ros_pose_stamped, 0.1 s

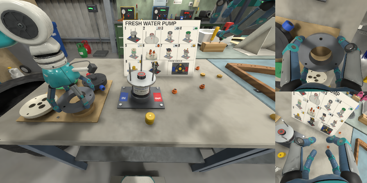R 450 -215 287, 70 10 -71, -15 -95 -29, 40, tips 0 -27 123, 27 0 123, 0 27 123, -27 0 123. L 384 220 78, 0 0 -100, -57 -82 0, 108, tips 0 60 125, 61 0 125, 0 -61 125, -60 0 125. Base. Head 1 42. Camera 160 1 314, 74 1 -67, 1 -100 0
right_pose: {position: {x: 0.4499, y: -0.2151, z: 0.2866}, orientation: {x: -0.915, y: 0.126, z: -0.368, w: 0.107}}
right_gripper: {position: 0.0403}
right_thumb: {thumb_x: 0.0000, thumb_y: -0.0271, thumb_z: 0.1232}
right_index: {index_x: 0.0268, index_y: 0.0000, index_z: 0.1231}
right_middle: {middle_x: 0.0000, middle_y: 0.0266, middle_z: 0.1227}
right_ring: {ring_x: -0.0269, ring_y: 0.0000, ring_z: 0.1230}
left_pose: {position: {x: 0.3838, y: 0.2201, z: 0.0777}, orientation: {x: 0.955, y: -0.297, z: 0.002, w: 0.001}}
left_gripper: {position: 0.1076}
left_thumb: {thumb_x: 0.0000, thumb_y: 0.0604, thumb_z: 0.1247}
left_index: {index_x: 0.0607, index_y: 0.0000, index_z: 0.1248}
left_middle: {middle_x: 0.0000, middle_y: -0.0606, middle_z: 0.1248}
left_ring: {ring_x: -0.0597, ring_y: 0.0000, ring_z: 0.1250}
base: {forward: 0.0000, left: 0.0000, turn_left: 0.000}
head: {pan: 0.012, tilt: 0.738}

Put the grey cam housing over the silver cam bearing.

right_pose: {position: {x: 0.4498, y: -0.2152, z: 0.2866}, orientation: {x: -0.915, y: 0.126, z: -0.368, w: 0.107}}
right_gripper: {position: 0.0405}
right_thumb: {thumb_x: 0.0000, thumb_y: -0.0266, thumb_z: 0.1234}
right_index: {index_x: 0.0266, index_y: 0.0000, index_z: 0.1231}
right_middle: {middle_x: 0.0000, middle_y: 0.0267, middle_z: 0.1227}
right_ring: {ring_x: -0.0267, ring_y: 0.0000, ring_z: 0.1231}
left_pose: {position: {x: 0.3869, y: 0.2053, z: 0.1238}, orientation: {x: 0.972, y: -0.235, z: 0.001, w: 0.002}}
left_gripper: {position: 0.0926}
left_thumb: {thumb_x: 0.0000, thumb_y: 0.0291, thumb_z: 0.1234}
left_index: {index_x: 0.0129, index_y: 0.0000, index_z: 0.1185}
left_middle: {middle_x: 0.0000, middle_y: -0.0127, middle_z: 0.1186}
left_ring: {ring_x: -0.0132, ring_y: 0.0000, ring_z: 0.1187}
base: {forward: 0.0001, left: 0.0000, turn_left: 0.000}
